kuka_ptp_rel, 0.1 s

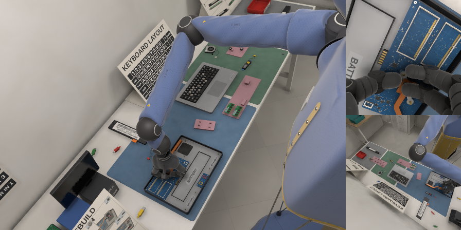R joints 77 17 -106 103 -76 -19 163, 623 25 24, 4 -4 -100, 97 23 3, 2, tips 0 -14 158, 15 12 161, -15 8 159. Torso joints 820. Base. Camera 207 581 1239, 33 -55 -77, -92 -35 -14

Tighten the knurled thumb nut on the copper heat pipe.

GRIP(0.7)
SET_thumb({thumb_x 0.0, thumb_y -1.0, thumb_z 0.0})
SET_index({index_x 0.0, index_y 2.0, index_z 0.5})
SET_middle({middle_x 0.0, middle_y 1.1, middle_z 0.0})
